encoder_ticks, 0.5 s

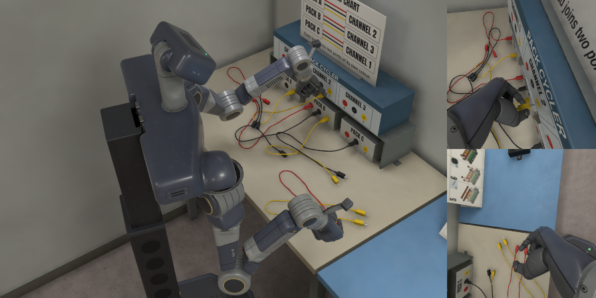R joints 64 12 -45 129 32 -105 107, 423 -210 1028, 52 73 -43, 18 -59 -78, 13, tips 16 27 124, 15 67 125, 7 43 74, -10 40 66, -22 39 59. L joints 35 52 -37 80 16 -102 128, 617 337 1028, 62 -30 -73, 26 -80 54, 3, tips 17 -33 124, 16 -57 125, 6 -45 63, -10 -43 55, -22 -42 50. Torso joints 644. Base. Camera -100 -1095 2266, 16 71 -69, 96 -28 -6
2771,2189,1535,3514,2412,850,3261,13,16,27,124,15,67,125,7,43,74,-10,40,66,-22,39,59,2444,2643,1624,2955,2235,887,3502,3,17,-33,124,16,-57,125,6,-45,63,-10,-43,55,-22,-42,50,644,0,0,2048

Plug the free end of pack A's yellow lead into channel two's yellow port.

2771,2189,1536,3513,2412,850,3261,13,16,28,124,15,68,125,7,44,74,-10,40,66,-22,39,59,2454,2642,1625,2946,2243,922,3462,0,18,-44,121,18,-46,121,6,-45,63,-10,-42,56,-22,-42,51,644,0,0,2048
